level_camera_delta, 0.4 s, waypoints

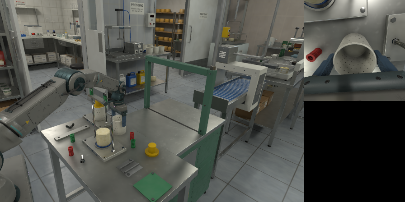R -177 591 1038, -1 100 0, -71 -1 71, 90. Base. Camera 663, 2 40 92, 100 -4 0

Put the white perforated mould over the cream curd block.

R500500500500500500495 B500500500
